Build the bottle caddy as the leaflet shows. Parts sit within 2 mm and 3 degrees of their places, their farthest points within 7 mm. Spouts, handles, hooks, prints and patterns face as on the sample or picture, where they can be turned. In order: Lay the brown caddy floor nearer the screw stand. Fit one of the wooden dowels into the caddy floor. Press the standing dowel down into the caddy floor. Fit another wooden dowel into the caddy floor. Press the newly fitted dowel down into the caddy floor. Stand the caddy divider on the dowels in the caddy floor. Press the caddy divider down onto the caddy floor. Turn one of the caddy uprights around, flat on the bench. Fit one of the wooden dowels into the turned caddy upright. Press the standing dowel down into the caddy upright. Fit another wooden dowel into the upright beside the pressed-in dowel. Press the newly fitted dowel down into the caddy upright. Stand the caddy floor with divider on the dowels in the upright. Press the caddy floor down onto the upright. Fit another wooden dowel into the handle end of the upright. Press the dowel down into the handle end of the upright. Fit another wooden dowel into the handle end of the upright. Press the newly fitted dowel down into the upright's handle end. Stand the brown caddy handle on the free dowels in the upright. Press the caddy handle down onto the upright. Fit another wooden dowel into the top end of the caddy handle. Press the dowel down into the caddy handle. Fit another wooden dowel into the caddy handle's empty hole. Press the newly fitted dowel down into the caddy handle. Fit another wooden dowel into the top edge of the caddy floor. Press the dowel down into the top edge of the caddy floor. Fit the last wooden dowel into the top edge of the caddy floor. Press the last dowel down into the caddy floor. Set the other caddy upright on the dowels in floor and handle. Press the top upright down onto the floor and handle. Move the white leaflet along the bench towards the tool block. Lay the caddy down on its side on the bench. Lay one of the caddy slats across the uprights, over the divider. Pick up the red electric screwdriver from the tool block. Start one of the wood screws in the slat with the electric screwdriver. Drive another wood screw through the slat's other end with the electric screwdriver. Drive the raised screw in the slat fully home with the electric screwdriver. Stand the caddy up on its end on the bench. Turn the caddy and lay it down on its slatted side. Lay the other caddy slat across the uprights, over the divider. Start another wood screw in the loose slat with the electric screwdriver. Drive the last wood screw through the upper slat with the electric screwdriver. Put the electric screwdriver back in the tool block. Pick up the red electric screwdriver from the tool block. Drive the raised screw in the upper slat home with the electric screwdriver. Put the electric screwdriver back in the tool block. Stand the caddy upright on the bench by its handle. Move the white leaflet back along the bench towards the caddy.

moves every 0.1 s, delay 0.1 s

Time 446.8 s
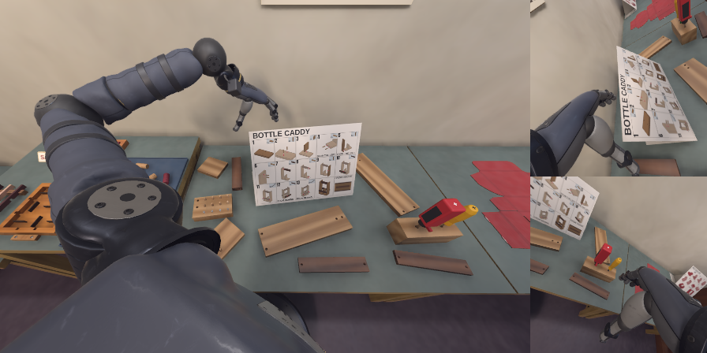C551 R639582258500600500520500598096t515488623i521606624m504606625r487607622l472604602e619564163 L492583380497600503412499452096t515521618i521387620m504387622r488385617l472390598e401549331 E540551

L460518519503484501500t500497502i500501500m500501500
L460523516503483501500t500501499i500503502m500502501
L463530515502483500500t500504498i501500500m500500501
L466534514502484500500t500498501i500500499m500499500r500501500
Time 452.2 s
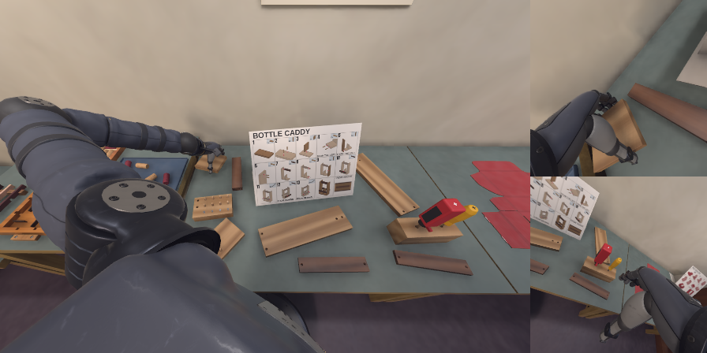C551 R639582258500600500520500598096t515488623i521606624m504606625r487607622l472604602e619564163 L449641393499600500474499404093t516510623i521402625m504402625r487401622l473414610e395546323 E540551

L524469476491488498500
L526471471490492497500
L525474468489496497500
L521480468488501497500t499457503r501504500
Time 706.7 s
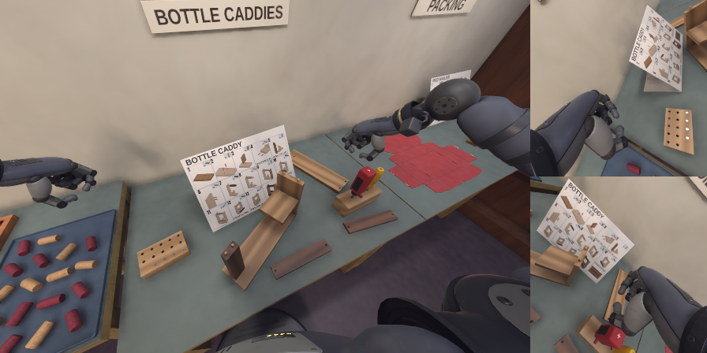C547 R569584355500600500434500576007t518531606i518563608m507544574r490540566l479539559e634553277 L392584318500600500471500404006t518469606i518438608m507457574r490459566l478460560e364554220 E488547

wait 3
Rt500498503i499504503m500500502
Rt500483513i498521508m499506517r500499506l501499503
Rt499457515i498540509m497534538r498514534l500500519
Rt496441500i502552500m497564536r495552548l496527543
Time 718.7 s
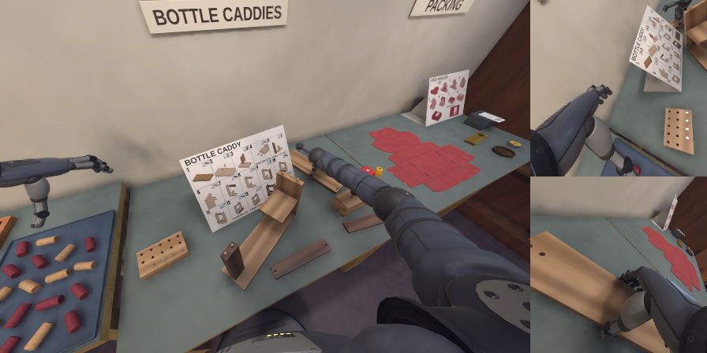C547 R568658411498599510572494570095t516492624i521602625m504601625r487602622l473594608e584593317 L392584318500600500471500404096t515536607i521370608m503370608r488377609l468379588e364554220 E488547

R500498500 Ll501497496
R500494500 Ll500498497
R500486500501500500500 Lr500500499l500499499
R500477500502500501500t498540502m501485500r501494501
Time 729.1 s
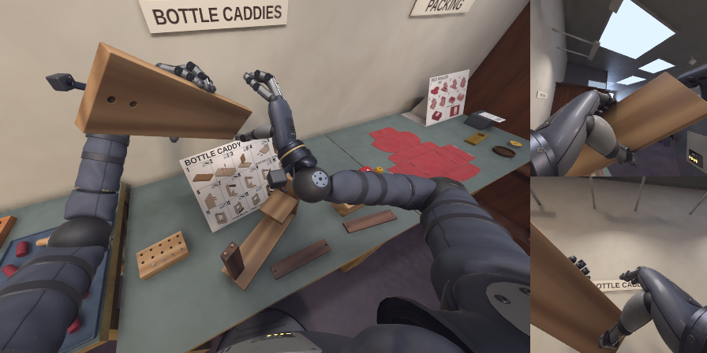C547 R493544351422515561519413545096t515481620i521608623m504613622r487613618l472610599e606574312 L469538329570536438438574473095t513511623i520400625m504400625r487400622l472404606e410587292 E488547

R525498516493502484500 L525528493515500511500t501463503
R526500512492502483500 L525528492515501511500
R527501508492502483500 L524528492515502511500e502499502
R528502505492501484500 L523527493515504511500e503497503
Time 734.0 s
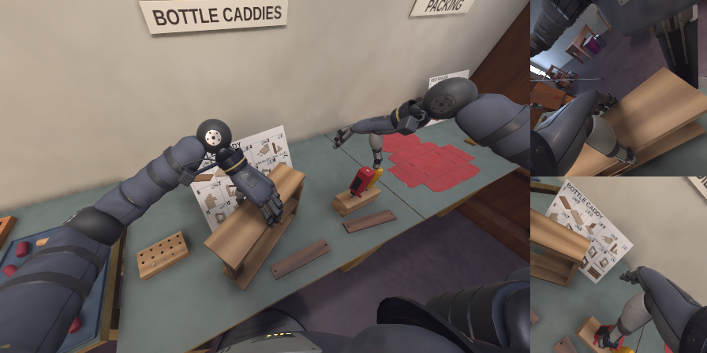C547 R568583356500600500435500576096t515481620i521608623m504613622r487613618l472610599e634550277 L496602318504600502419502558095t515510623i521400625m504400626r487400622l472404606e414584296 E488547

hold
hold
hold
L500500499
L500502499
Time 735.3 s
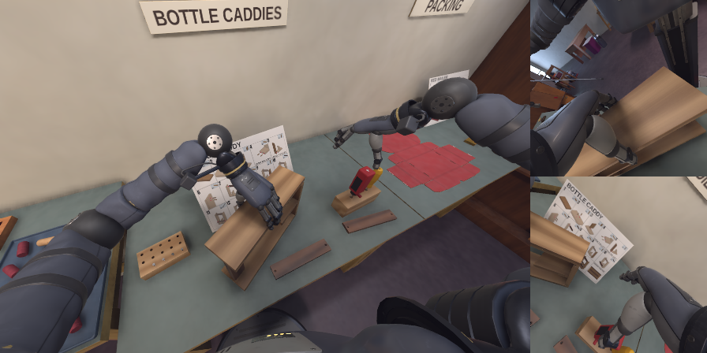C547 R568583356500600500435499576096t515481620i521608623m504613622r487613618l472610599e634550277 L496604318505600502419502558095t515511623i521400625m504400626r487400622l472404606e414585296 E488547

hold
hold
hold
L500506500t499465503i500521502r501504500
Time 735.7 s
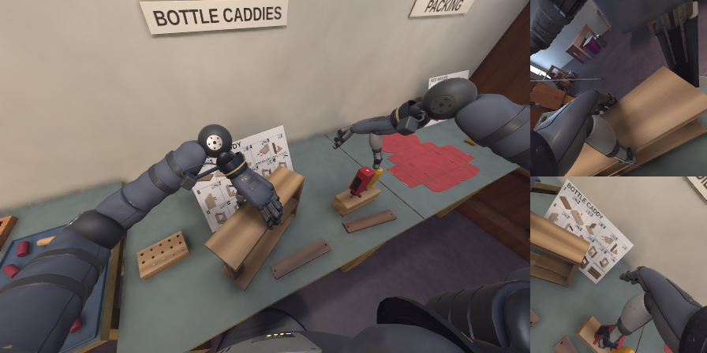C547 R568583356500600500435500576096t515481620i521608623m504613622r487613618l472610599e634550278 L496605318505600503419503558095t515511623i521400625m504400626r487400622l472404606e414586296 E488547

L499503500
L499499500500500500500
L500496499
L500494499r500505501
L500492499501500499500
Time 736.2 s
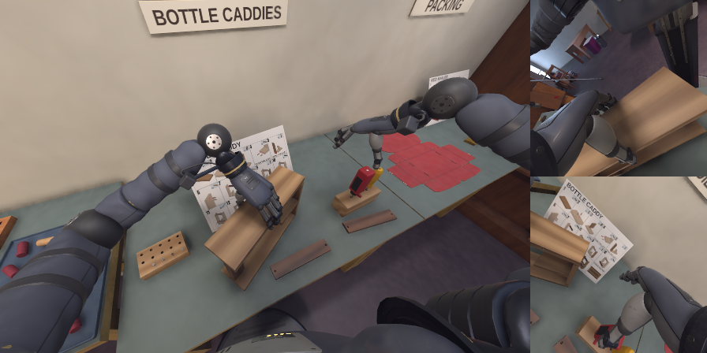C547 R568583356500600500435500576096t515481620i521608623m504613622r487613618l472610599e634550277 L496604317505600502419502558095t515511623i521401625m504400626r488400622l472404606e414585296 E488547

R500499499
hold
hold
hold
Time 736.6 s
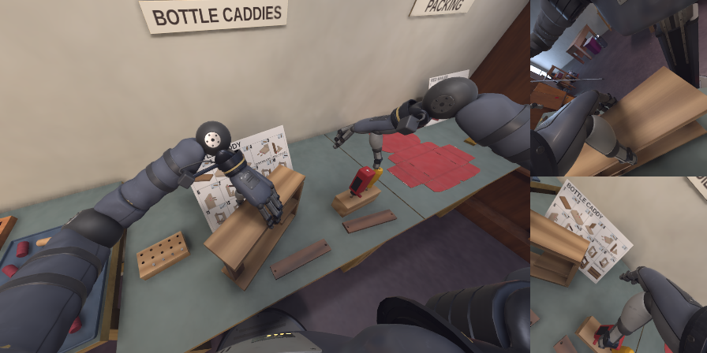C547 R568583356500600500435500576096t515481620i521608623m504613622r487613618l472610599e634550277 L496602317505600503419503558095t515511623i521401625m504400626r488400622l472404606e414585296 E488547

hold
hold
L500497500501500500500
L500495501
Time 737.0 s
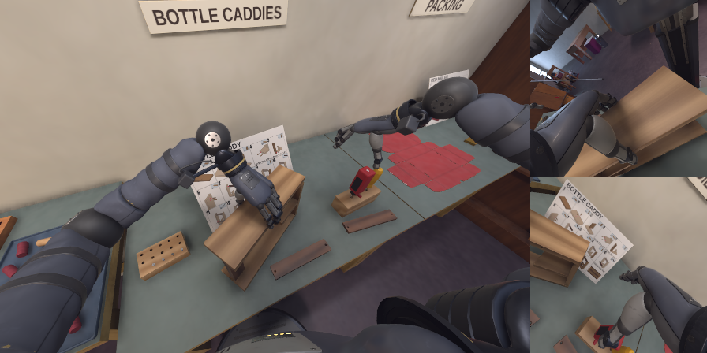C547 R569583356500600500435500576096t515481620i521608623m504613622r487613618l472610599e634550277 L496602317505600503419503558095t515511623i521401625m504400626r488400622l472404606e414584296 E488547

L500496501502500500500
L500499501
L500500500
hold
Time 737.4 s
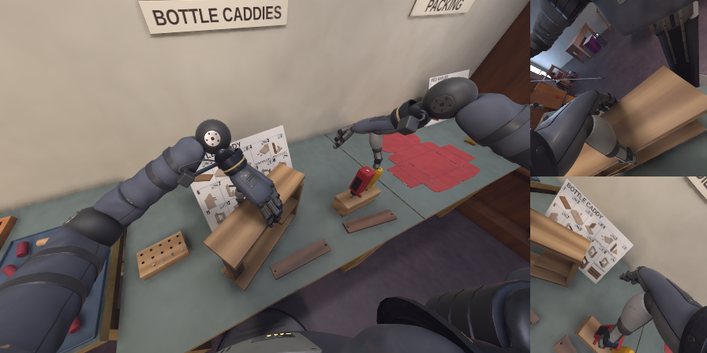C547 R569583356500600500435500576096t515481620i521608623m504613622r487613618l472610599e634550277 L496602318505600504419501558095t515511623i521401625m504400626r488400622l472404606e414584296 E488547

Lt500465503
hold
hold
L500497498
L500496497501500499500
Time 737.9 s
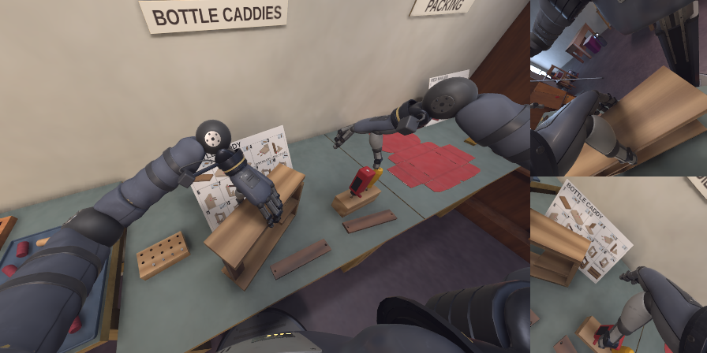C547 R569583356500600500435500576096t515481620i521608623m504613622r487613618l472610599e634550277 L496602318505600504419501558095t515511623i521401625m504400626r488400622l472404606e414584296 E488547

L500498498
L500500499
hold
hold
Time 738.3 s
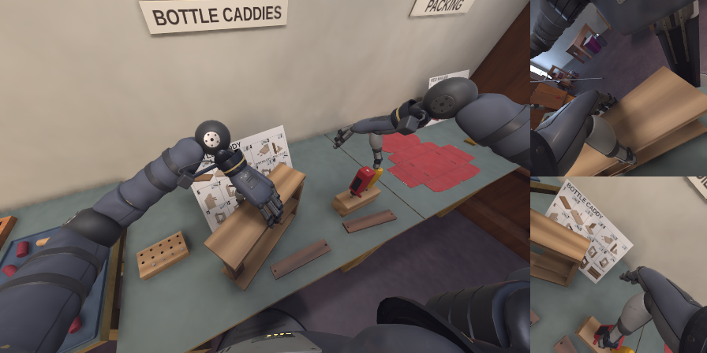C547 R569583356500600500435500576096t515481620i521608623m504613622r487613618l472610599e634550277 L496602317505600505419502558095t515511623i521401625m504400626r488400622l472404606e414584296 E488547

hold
hold
Lt501465503r499504500
hold
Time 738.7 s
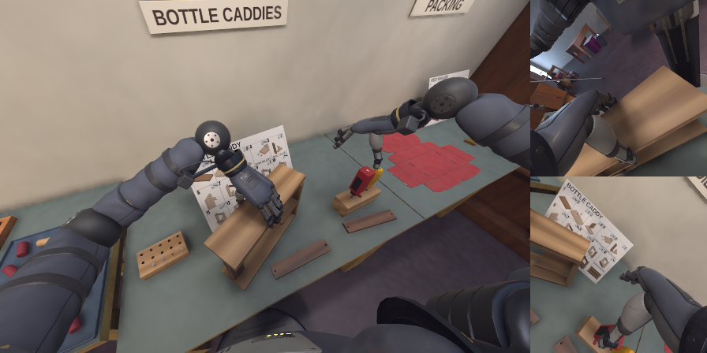C547 R569583356500600500435500576096t515481620i521608623m504613622r487613618l472610599e634550277 L496602317505600505419502558095t515511623i521401625m504400626r488400622l472404606e414584296 E488547

hold
L499501499500501499500
L499503499r500505501
L499503500
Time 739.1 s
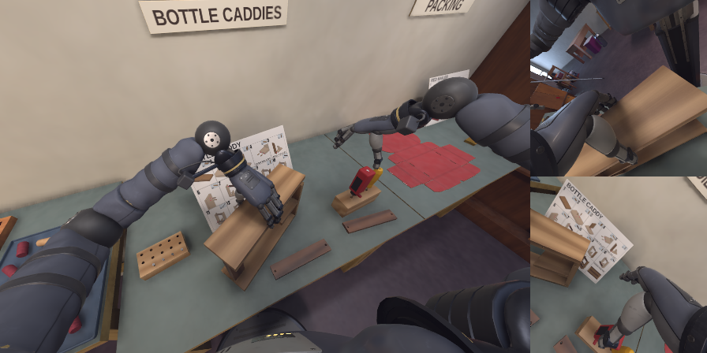C547 R569583356500600500435500576096t515481620i521608623m504613622r487613618l472610599e634550277 L496603317506600504419502559095t515511623i521401625m504400626r487400622l472404606e414585295 E488547

L499503500
L500504500
L500504499
L500505499
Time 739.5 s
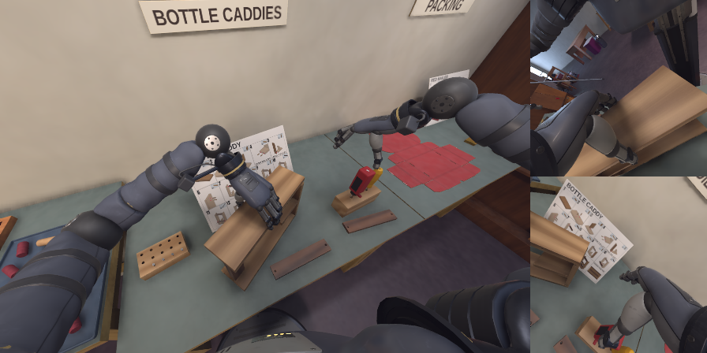C547 R569583356500600500435500576096t515481620i521608623m504613622r487613618l472610599e634550277 L496604317506600504419502559095t516511623i521401625m504401626r487401622l472404606e413586295 E488547

L500507500
L500508500
L500509500
hold
Lt501461502i500522502m500509499r501503500
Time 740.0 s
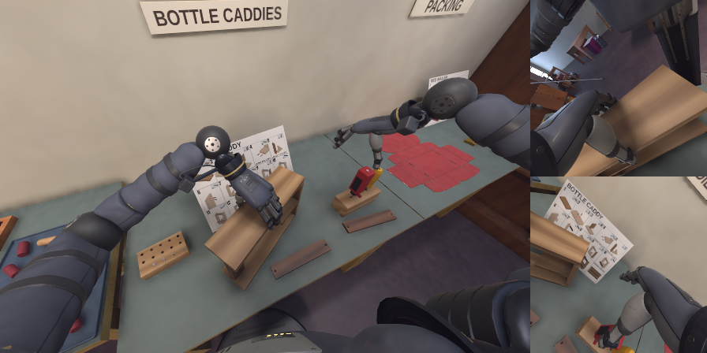C547 R569583356500600500435500576096t515481620i521608623m504613622r487613618l472610599e634550278 L496605318507600505419503559095t515511623i521401625m504401625r488400622l472404606e413586295 E488547

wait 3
Lr500505501
hold
hold
L500507500
L500504500
L500500500500500500500
L499497500
L499495499
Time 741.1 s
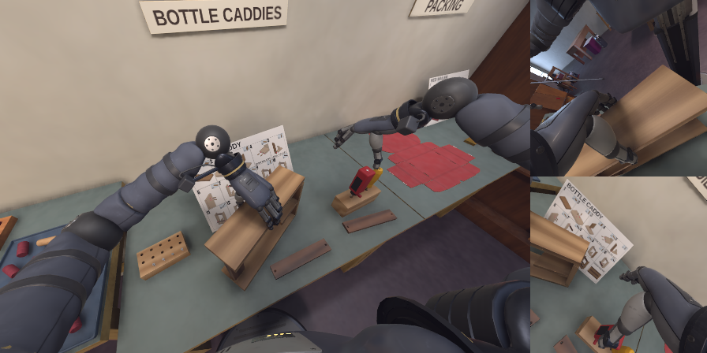C547 R569583356500600500435500576096t515481620i521608623m504613622r487613618l472610599e634550277 L496604317506600505419502559095t516510623i521400625m504400625r488400622l472404606e413586295 E488547

L500494499
L500495499
hold
L500498500
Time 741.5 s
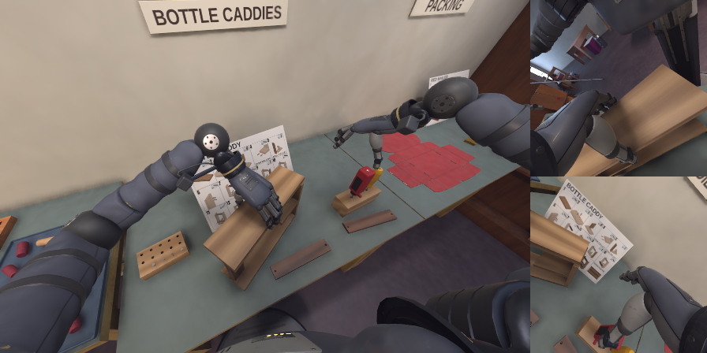C547 R569583356500600500435500576096t515481620i521608623m504613622r487613618l472610599e634550277 L496603317507600505419503559095t516510623i521400625m504400625r488400622l472404606e413585295 E488547

hold
hold
hold
L501497500501501499500t500463502m500511500r500504500
L501495501502501499500
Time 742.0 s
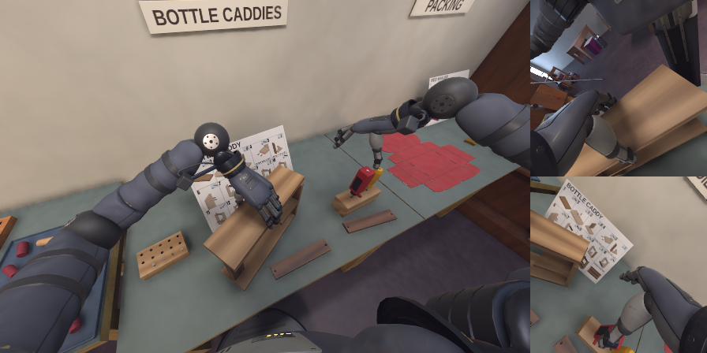C547 R569583356500600500435500576096t515481620i521608623m504613622r487613618l472610599e634550277 L496603317507600505419503559095t516510623i521400625m504400625r488400622l472404606e413585295 E488547

L501496501
hold
hold
hold
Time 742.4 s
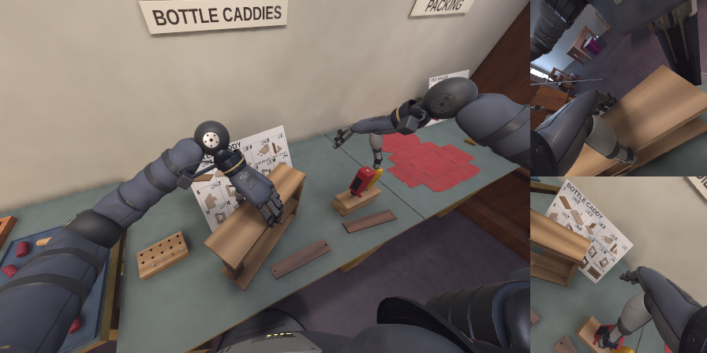C547 R569583356500600500435500576096t515481620i521608623m504613622r487613618l472610599e634550277 L496602318507600506420502560095t516510623i521400625m504400625r488400622l472404606e414585296 E488547

hold
hold
L500499500
hold
hold
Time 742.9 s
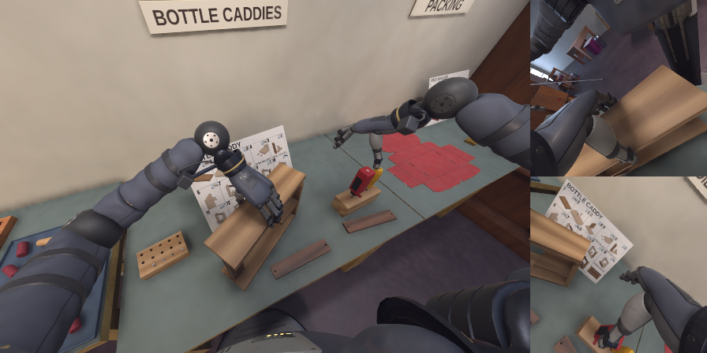C547 R569583356500600500435500576096t515481620i521608623m504613622r487613618l472610599e634550277 L496602318507600506420502560095t516510623i521400625m504400625r488400622l472404606e414585296 E488547

L500498498501500501500t499463503m500511501r500505501
L499497498
hold
L499499499
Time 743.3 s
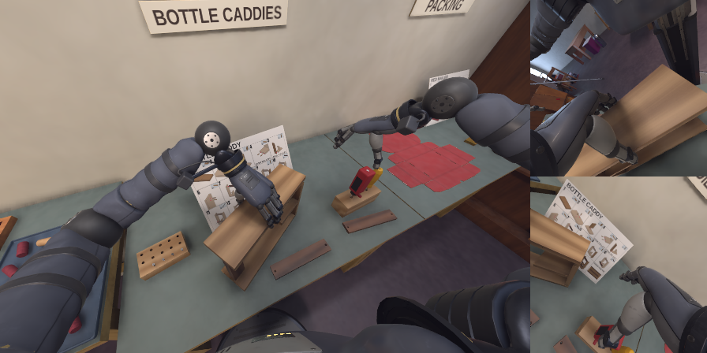C547 R569583356500600500435500576096t515481620i521608623m504613622r487613618l472610599e634550277 L496602318506600506420501560095t516511623i521400625m505400626r487400622l472404606e414585296 E488547

L500500499
hold
hold
hold
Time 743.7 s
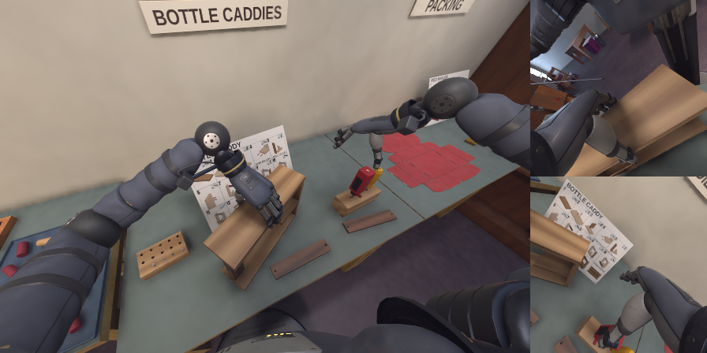C547 R569583356500600500435500576096t515481620i521608623m504613622r487613618l472610599e634550277 L496602317506600506420501560095t516511623i521400625m505400626r487400622l472404606e414585296 E488547

hold
L500500499
L500502499501500499500
L499503499
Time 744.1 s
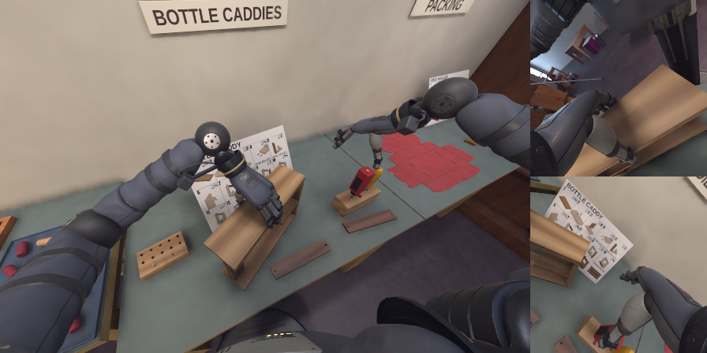C547 R569583356500600500435500576096t515481620i521608623m504613622r487613618l472610599e634550277 L496603317506600507420501560095t516511623i521400625m505400626r487400622l472404606e413585295 E488547

L499503500
L500503500
L500503499
L500504499
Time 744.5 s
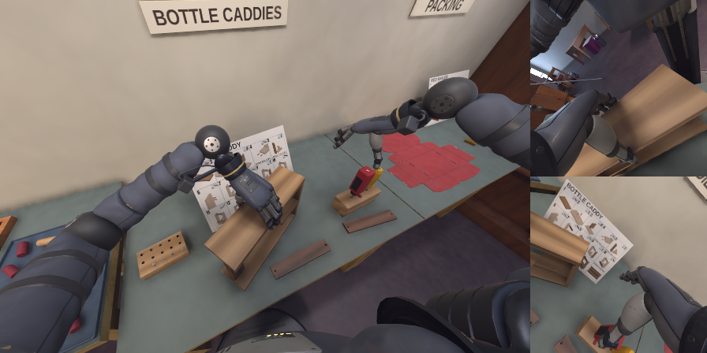C547 R569583356500600500435500576096t515481620i521608623m504613622r487613618l472610599e634550277 L496604317507600507420501560095t516511623i521401625m505400626r487400622l472404606e413586295 E488547

L500506500
L500507500
L500508500
hold
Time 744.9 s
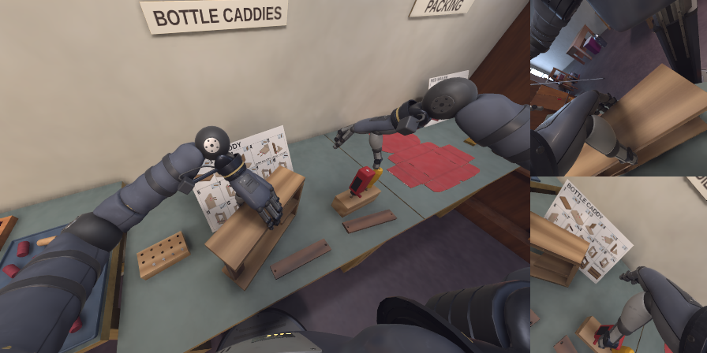C547 R569583356500600500435499576096t515481620i521608623m504613622r487613618l472610599e635550278 L496605318508599507420502559095t515511623i521401625m504401626r487400622l472404606e413587295 E488547

L500508500
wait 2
L500506500
L500504500
L500500499
L500496499500500500500
L500494499
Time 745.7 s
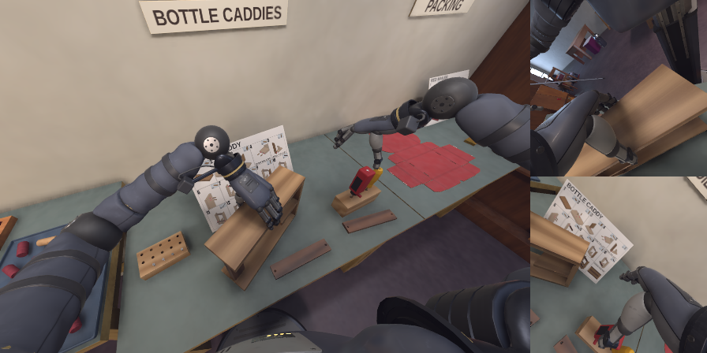C547 R569583356500600500435500576096t515481620i521608623m504613622r487613618l472610599e634550277 L496604317507600507420502559095t515511623i521401625m505400626r487400622l472404606e413586295 E488547

L500493499
hold
L500497500
hold
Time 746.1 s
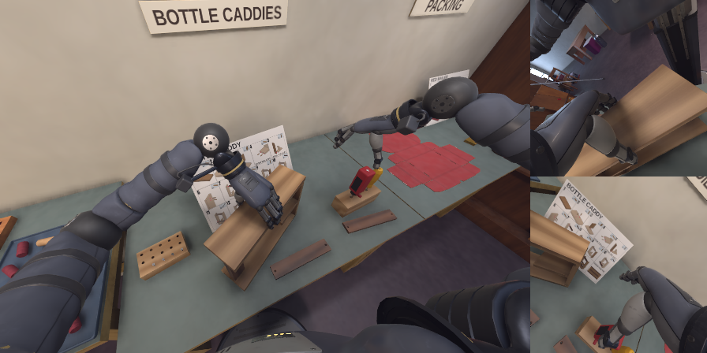C547 R569583356500600500435500576096t515481620i521608623m504613622r487613618l472610599e634550277 L496603317507600507420502559095t515511623i521401625m505400626r487400622l472404606e413586295 E488547

hold
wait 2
L500499500
L500500500501500500500
L500501500
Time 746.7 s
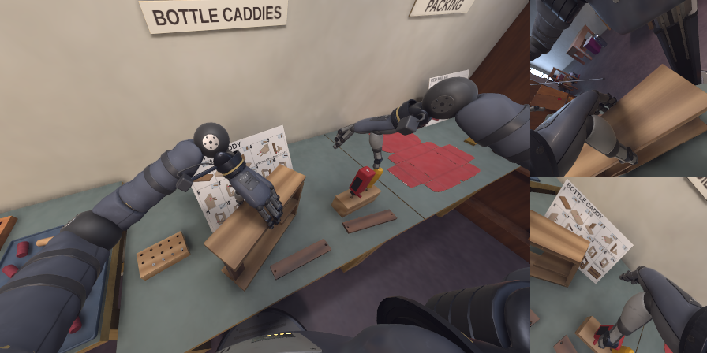C547 R569583356500600500435500576096t515481620i521608623m504613622r487613618l472610599e634550277 L496603317507600507420502559095t515511623i521401625m505400626r487400622l472404606e413586295 E488547

L500501500
L500500500501500499500
hold
hold
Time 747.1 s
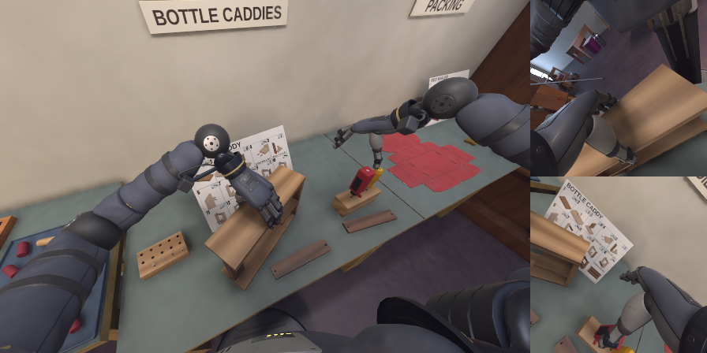C547 R569583356500600500435500576096t515481620i521608623m504613622r487613618l472610599e634550277 L496604318508599508420501559095t515511623i521401625m505400626r487400622l472404606e413586295 E488547

hold
hold
L499500499501499500500
L499502499t501464502m499510500r500504500
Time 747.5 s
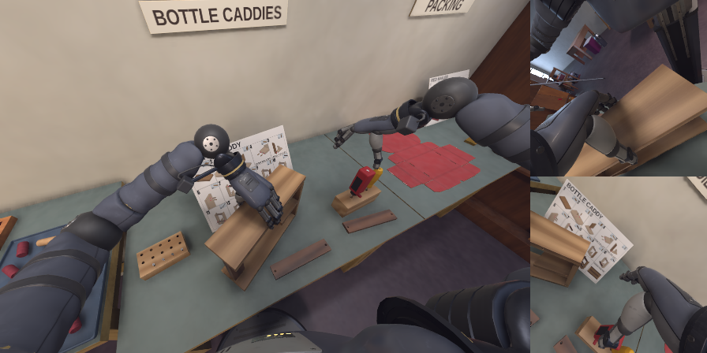C547 R569583356500600500435500576096t515481620i521608623m504613622r487613618l472610599e634550277 L496604318508599508420501559095t515511623i521401625m505400626r487400622l472404606e413586295 E488547

L499503499
L500503499
L500504499
L500505499
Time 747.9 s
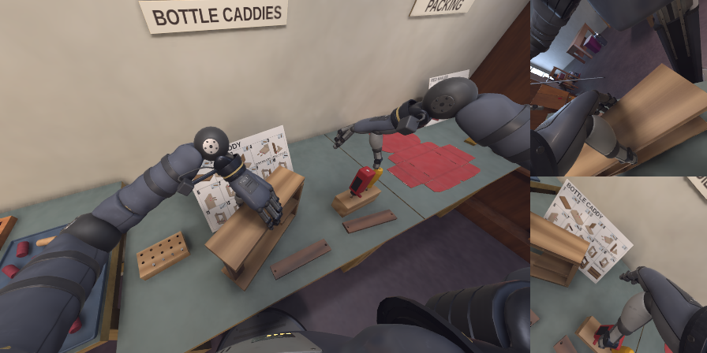C547 R569583356500600500435500576096t515481620i521608623m504613622r487613618l472610599e634550277 L496605318507599508419501559095t515510623i521401625m504400626r487400622l472404606e413587294 E488547

L499506499
L499507499500500501500
Lr500505501
hold
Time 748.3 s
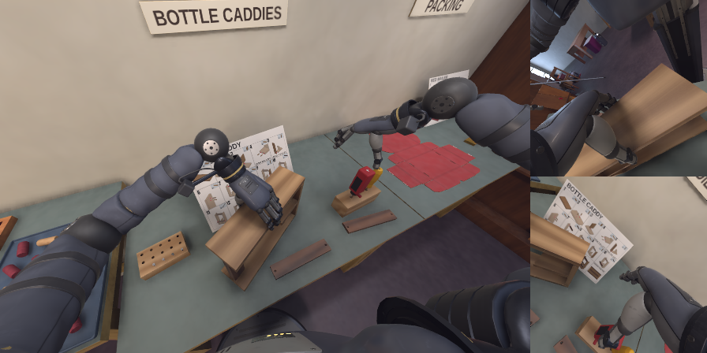C547 R569583356500600500435500576096t515481620i521608623m504613622r487613618l472610599e634550277 L496606318508599508419501559095t515510623i520400625m504400626r487400622l472404606e413587294 E488547

hold
L500500500500500500500
hold
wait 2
L500500500500500500500
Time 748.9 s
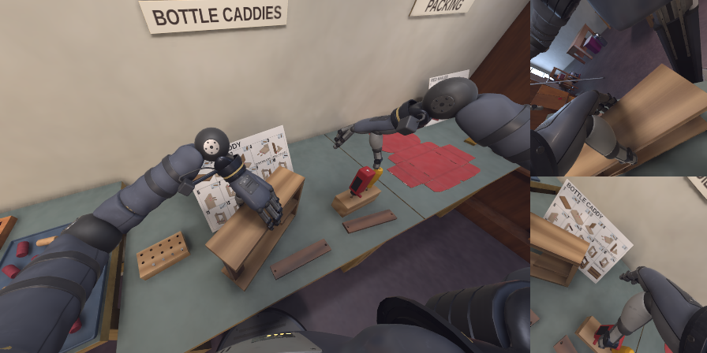C547 R569583356500600500435500576096t515481620i521608623m504613622r487613618l472610599e634550277 L496605318508599508419501559095t515510623i520401625m504400626r487400622l472404606e413587294 E488547

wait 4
Lt500482503i500511502m500505500r500502500
Lt499500500i500501500m500501500r500499500
Lt500501500i500499500m500498500r500498500l500499499
Lt500502499i500499500m500497500r500497500l500498499
Lt500502500i500497500m500496500r500496500l500496498
Lt500505499i500492498m500492498r500492498l500492496
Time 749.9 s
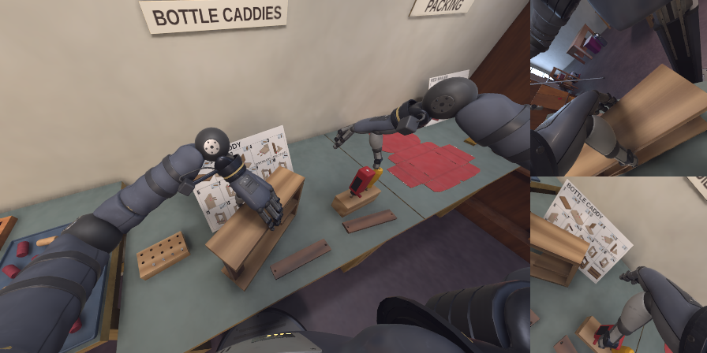C547 R569583356500600500435500576096t515481620i521608623m504613622r487613618l472610599e634550277 L496605318508599508419502559096t515514622i520397625m504397626r487397622l472402605e413587294 E488547

Lt500507496i500489495m500491496r500491497l500486491
Lt500504498i500493497r501493497l500489493
Lt500500499l500494496
Li501498498
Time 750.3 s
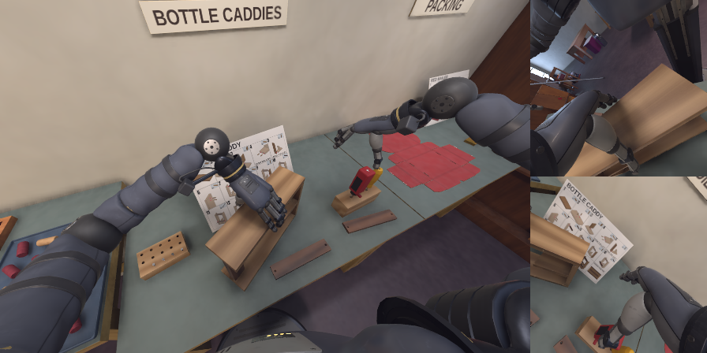C547 R569583356500600500435500576096t515481620i521608623m504613622r487613618l472610599e634550277 L496605318508599508419502559096t515519620i520391623m504388622r488388619l472389597e413587294 E488547

Li501498498l500501501
Li501497498
Li500497498
hold
Li500496497
Li500496497
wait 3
L500501499501500501500
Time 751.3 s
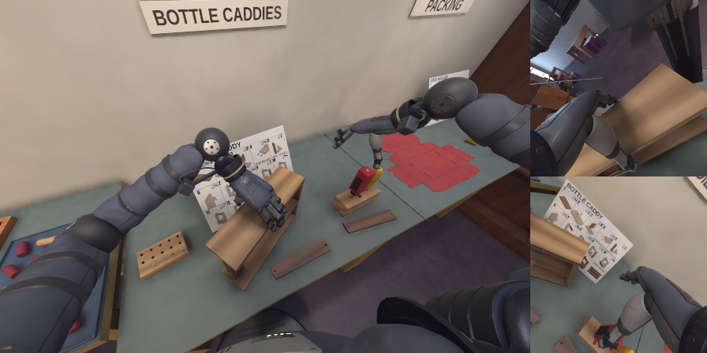C547 R569583356500600500435500576096t515481620i521608623m504613622r487613618l472610599e634550277 L496605318508599508419502559096t515519619i521392623m504388622r488388619l472390598e413587294 E488547

hold
hold
hold
L499500500
L498499499
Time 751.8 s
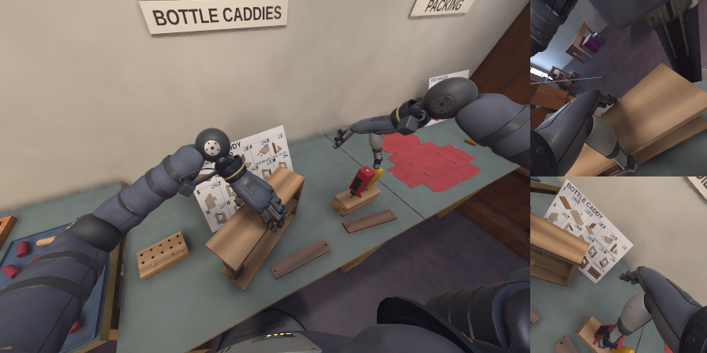C547 R569583356500600500435500576096t515481620i521608623m504613622r487613618l472610599e634550277 L496606318507599509419500559096t515519619i521392623m504388622r488388619l472390598e413587294 E488547

L498492496
L497484493t500496502i500505502m500503502r500505502l500508505
L494479485499499500500t500489505i500514502m500511503r500513503l500514508
L491479476498498501500t500489505m500511503l500512507
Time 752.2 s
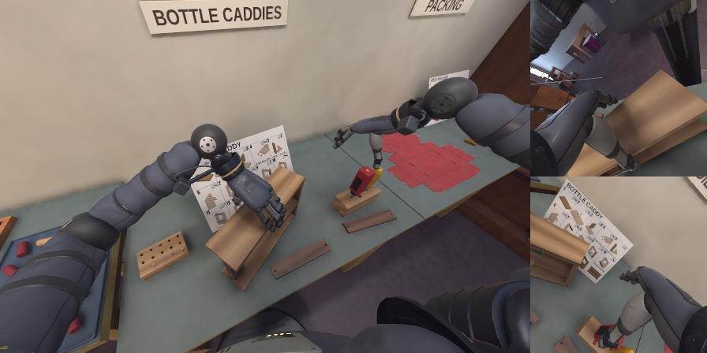C547 R568583356500600500435500576096t515481620i521608623m504613622r487613618l472610599e634550277 L495600314507599508419501559096t515515622i520398625m504392624r488393621l472397603e411585294 E488547

L488484466497498502500t500490503i501512500m500510502r500510501l500505503
L485490459496498503500t500491501i501510500m500512501r500512500l500502501
L485498459496498503500t500489500i500511500m500512500r500512500l501507503
L488503465496499503500t500489500i500511500m500511500r500512500l501509503
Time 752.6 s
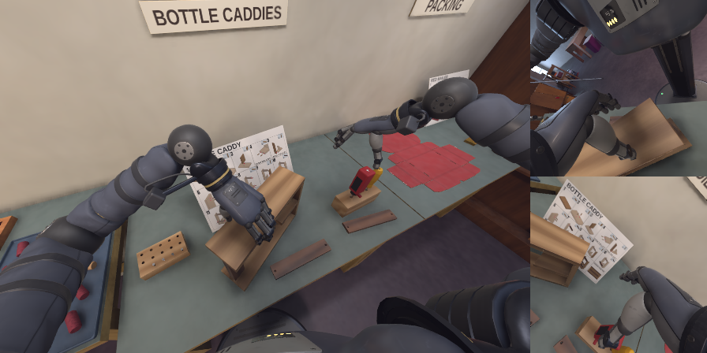C547 R569583356500600500435500576096t515481620i521608623m504613622r487613618l472610599e634550277 L489596298503600504417500556075t515501625i521414626m504408626r488409622l472404607e404585290 E488547

L492505476496499503500t500490500i500505500m500512500r500512500l500508502
L496505485497499502500t500489500i500505500m500512500r500510500l500512501
L498504493t500490500m500505500r500505500l500506500
Lt500492500i500503500m500505500r500503500l500505500
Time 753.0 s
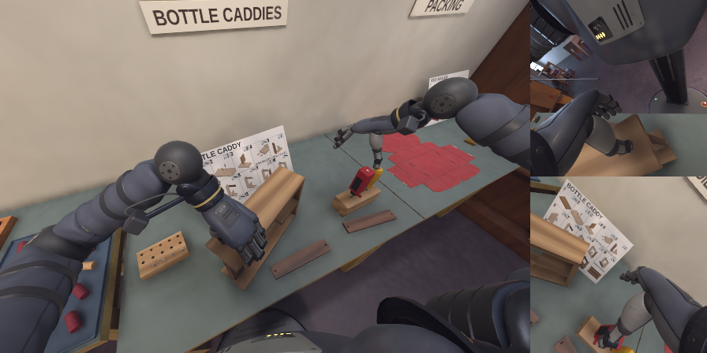C547 R569583356500600500435500576096t515481620i521608623m504613622r487613618l472610599e634550277 L486598291500600501416500555052t515488625i521422626m504421626r488421622l473418609e402586288 E488547

Lt500494499i500506499m500503499l500502500
Lt500499500i500501500m500503500
Lt500493499i500504499m500503499
Lt499500500i500498500m500500501l500501500
